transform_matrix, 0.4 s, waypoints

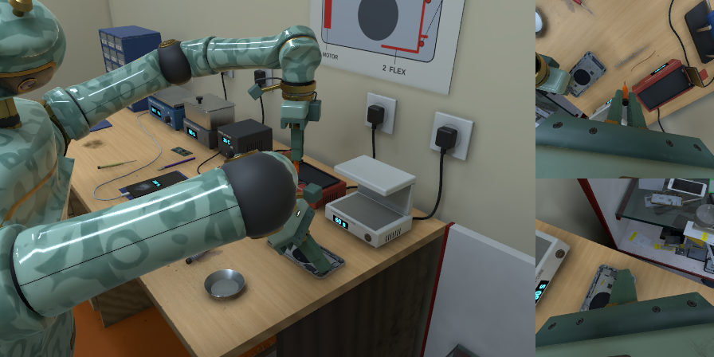R 612 -48 24, 50 -37 -79, -57 -82 2, 0. L 635 152 158, 0 0 -100, 51 86 0, 10. Base. Camera 346 -630 529, 24 85 -46, 96 -28 -2
right matrix: 0.652 -0.573 0.496 0.612 -0.438 -0.819 -0.371 -0.048 0.618 0.024 -0.785 0.024; gripper: 0.000
left matrix: -0.859 0.512 0.000 0.635 0.512 0.859 0.000 0.152 0.000 0.001 -1.000 0.158; gripper: 0.010
base: 0.000 0.000 0.000

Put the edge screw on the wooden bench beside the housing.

right matrix: 0.651 -0.574 0.497 0.612 -0.439 -0.819 -0.370 -0.048 0.619 0.023 -0.785 0.028; gripper: 0.040
left matrix: -0.859 0.512 0.000 0.635 0.512 0.859 0.001 0.152 0.000 0.001 -1.000 0.158; gripper: 0.000
